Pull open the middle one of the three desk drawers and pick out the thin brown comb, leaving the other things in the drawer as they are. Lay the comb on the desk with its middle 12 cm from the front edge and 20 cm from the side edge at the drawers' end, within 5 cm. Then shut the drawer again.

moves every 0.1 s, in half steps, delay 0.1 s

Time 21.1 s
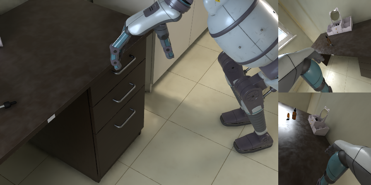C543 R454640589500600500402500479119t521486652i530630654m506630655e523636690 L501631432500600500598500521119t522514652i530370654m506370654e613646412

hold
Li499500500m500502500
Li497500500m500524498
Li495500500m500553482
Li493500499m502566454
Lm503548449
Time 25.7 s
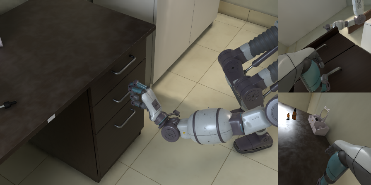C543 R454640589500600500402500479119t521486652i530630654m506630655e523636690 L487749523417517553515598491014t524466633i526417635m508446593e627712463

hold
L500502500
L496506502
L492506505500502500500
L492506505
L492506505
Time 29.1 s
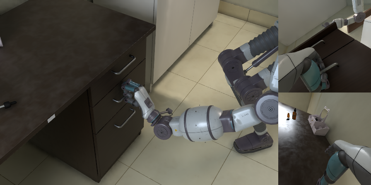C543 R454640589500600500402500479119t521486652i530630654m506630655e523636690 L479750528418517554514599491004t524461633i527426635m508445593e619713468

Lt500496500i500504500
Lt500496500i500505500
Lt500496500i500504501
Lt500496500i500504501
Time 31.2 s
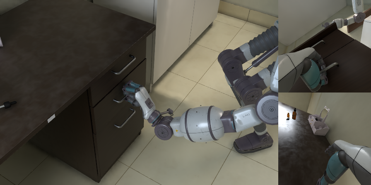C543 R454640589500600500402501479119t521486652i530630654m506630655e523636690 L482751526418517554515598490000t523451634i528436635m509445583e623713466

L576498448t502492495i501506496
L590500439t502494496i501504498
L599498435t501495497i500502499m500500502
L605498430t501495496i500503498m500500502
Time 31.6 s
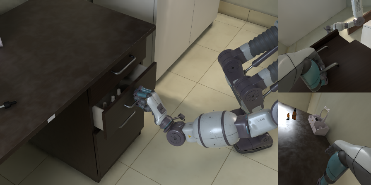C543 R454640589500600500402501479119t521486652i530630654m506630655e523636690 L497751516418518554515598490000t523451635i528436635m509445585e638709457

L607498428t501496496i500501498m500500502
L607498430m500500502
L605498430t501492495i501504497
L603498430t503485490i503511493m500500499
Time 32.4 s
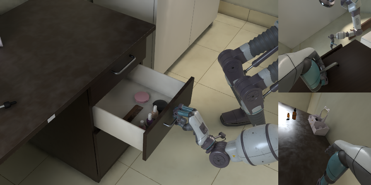C543 R454640589500600500402500479119t521486652i530630654m506630655e523636690 L536751490418518554515598490000t524451635i529436635m509446584e665694440

L553498464
L538498473t501491493
L527498482t502486490i501510493m500499498
L517496489t502486490m500499497
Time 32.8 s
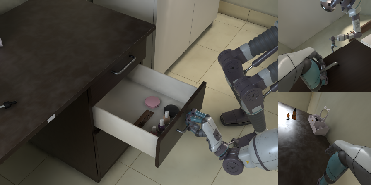C543 R454640589500600500402500479119t521486652i530630654m506630655e523636690 L545751485418517554515598490000t524451634i530437634m509446583e670690438

Li502509493m500499497
L506498494500500500500t502487491m500500497
Lm500500498
Lt502489491i504507494
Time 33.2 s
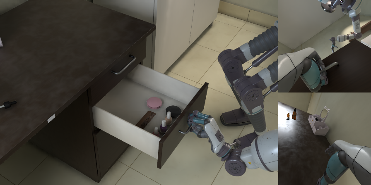C543 R454640589500600500402500479119t521486652i530630654m506630655e523636690 L546751484418517554514599491000t524451633i528436634m509445580e670690438

Lt501499496i502498497m500500503
L508496493t499514497i498480502m500502508
Lt498529501i493467504m499501509
Lt499527501m499500508
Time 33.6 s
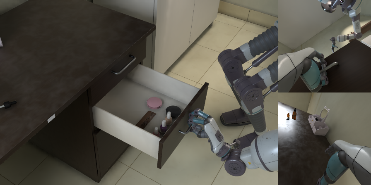C543 R454640589500600500402500479119t521486652i530630654m506630655e523636690 L546750484418517554514599491003t524459632i530425634m509446585e670690438

Lt500518501i497485500m500499507
L500500500t501505500i498496500
L506500496t500499500i498500500
L515500491t500497500
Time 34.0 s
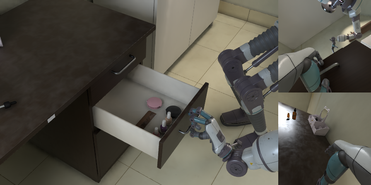C543 R454640589500600500402500479119t521486652i530630654m506630655e523636690 L547750483418517554514598490036t524481633i526404635m509445593e671689437

L527494484i499502500
L533482480498500498500t500498500
L527460482491500487500
L513440489484500475500
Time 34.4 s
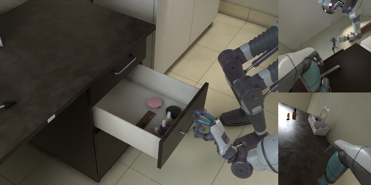C543 R454640589500600500402500479119t521486652i530630654m506630655e523636690 L553748479418520554516598489032t524478633i524406635m509445593e676681432

L504428496480500469500i500501500
L496426500480500467500
L486428505480500467500t501499500
L475432510478500468500
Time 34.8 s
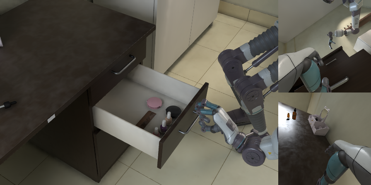C543 R454640589500600500402500479119t521486652i530630654m506630655e523636690 L553734479425545549538589476031t524477633i524407635m509445593e678654417

L461442515478502470500e464398452
L449452518480502469500e461424465
L441466518480500469500e464456479
L439476521480500469500e467482486
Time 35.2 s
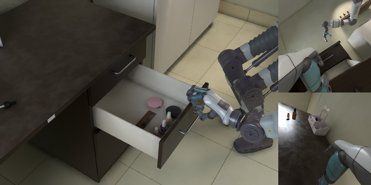C543 R454640589500600500402500479119t521486652i530630654m506630655e523636689 L545724482439568540557573462029t524476633i524407635m509445593e671638409

L449486516484500475500e471502494
L463494511489500483500e478510498
L470496506491500489500
L473498508493500488500
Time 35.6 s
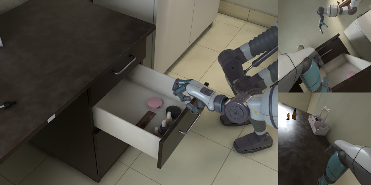C543 R454640589500600500402500479119t521486652i530630654m506630655e523636690 L536722485451581532568558455029t525476633i524407635m509445593e665639408

L473498508493500488500
L475498508493500490500
L478498506493500490500
L482498505493500492500
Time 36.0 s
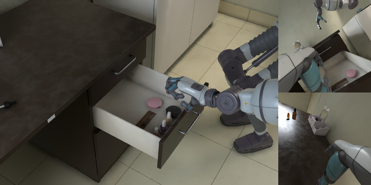C543 R454640589500600500402500479119t521486652i530630654m506630655e523636689 L531722486458586528572550453029t525476633i524407635m509445593e658638407

L482498505493500492500
L482498507495502492500
L480498505495500492500
L482498505495500490500
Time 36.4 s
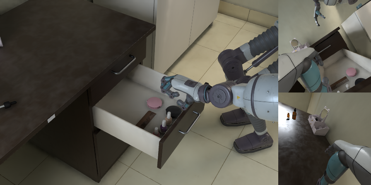C543 R454640589500600500402500479119t521486652i530630654m506630655e523636689 L527722487463590524575544450029t525476633i524407635m509445593e652636405

L482500507493500490500
L470498506491500487500
L461500513489500483500e446512502
L453500514484500479500e438528509
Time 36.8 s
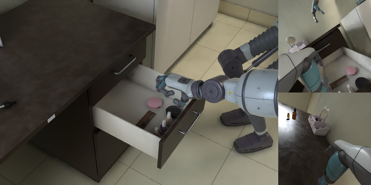C543 R454640589500600500402500479119t521486652i530630654m506630655e523636690 L523722488470594519578535449029t525476633i524407635m509445593e642635405

L447508520482502473500e427542513
L439514521482502471500
L438524523482500473500
L441538520482500477500
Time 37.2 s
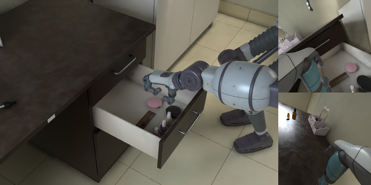C543 R454640589500600500402500479119t521486652i530630654m506630655e523635689 L512725492489599508582513445029t525476633i524407635m509445593e625645409

L449556518489500485500
L459576513
L475592508
L486602505e480546526
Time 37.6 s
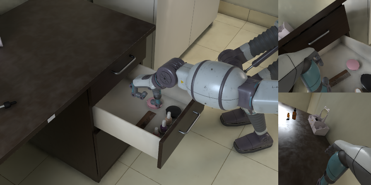C543 R454640589500600500402500479119t521486652i530630654m506630655e523635690 L502738495499600502583502445029t525476633i524407635m509445593e612655416

L494600504e486542523
L496590502e490538523
L500576502
L500562502
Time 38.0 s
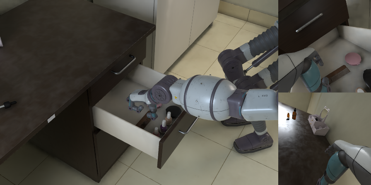C543 R454640589500600500402500479119t521486652i530630654m506630655e523635690 L500758496499600502583502445029t525476633i524407635m509445593e609663421

L500546500
L500532502
L500518500
hold
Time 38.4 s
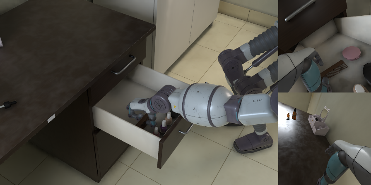C543 R454640589500600500402500479119t521486652i530630654m506630655e523635690 L500767496498600502583502445029t525476633i524407635m509445593e609667423

hold
hold
hold
L500504500
L502508500
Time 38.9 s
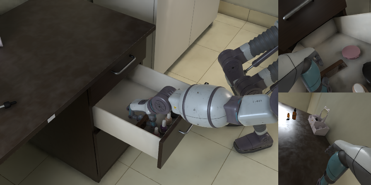C543 R454640589500600500402500479119t521486652i530630654m506630655e523635690 L500768496498600501583502445029t525476633i524407635m509445593e609667423

L502510502
L502510502498500500500
L502512502
L502512500
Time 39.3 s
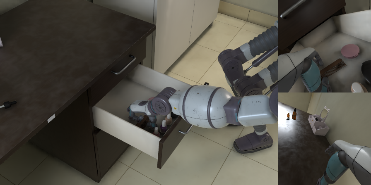C543 R454640589500600500402500479119t521486652i530630654m506630655e523635690 L501770496498600501583502445029t525476633i524407635m509445593e609668424

L500510500
L500510500
L500512500
L500500500
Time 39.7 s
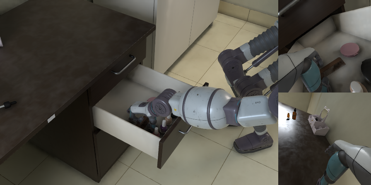C543 R454640589500600500402500479119t521486652i530630654m506630655e523635690 L501771496498600501583502445029t525476633i525408635m509445593e609669424

hold
L500500500
hold
hold
hold
